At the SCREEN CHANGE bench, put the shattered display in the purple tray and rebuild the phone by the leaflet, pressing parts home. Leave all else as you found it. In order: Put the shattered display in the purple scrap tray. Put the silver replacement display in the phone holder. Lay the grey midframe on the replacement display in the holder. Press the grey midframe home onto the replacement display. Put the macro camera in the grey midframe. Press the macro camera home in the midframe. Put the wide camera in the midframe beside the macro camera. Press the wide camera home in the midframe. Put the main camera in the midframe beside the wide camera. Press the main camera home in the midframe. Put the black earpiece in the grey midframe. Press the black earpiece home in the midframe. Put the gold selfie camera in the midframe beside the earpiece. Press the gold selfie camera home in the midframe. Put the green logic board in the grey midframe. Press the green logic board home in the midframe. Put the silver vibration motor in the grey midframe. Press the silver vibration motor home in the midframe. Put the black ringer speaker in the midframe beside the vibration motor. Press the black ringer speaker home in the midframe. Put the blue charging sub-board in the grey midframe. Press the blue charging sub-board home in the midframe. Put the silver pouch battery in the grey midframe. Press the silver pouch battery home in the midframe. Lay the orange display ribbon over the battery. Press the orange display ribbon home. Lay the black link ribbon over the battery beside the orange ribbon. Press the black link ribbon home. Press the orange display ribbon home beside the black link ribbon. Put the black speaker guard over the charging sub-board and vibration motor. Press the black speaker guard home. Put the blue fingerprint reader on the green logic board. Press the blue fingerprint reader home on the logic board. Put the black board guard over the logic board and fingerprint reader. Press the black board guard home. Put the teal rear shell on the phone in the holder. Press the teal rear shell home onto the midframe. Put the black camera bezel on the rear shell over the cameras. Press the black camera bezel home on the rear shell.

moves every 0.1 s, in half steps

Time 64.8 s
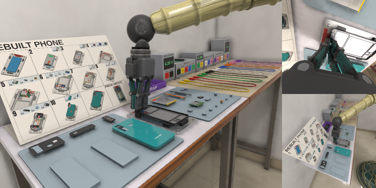C517 R494557406491599490571500430006e617475411

R500500500502500502500
hold
hold
R500498498
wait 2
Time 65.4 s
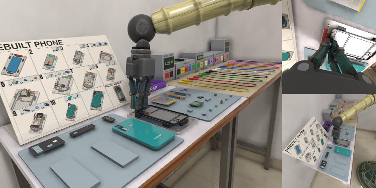C517 R494557406490599491571501430006e618475411

hold
hold
R500500500500500498500
hold
R498500500
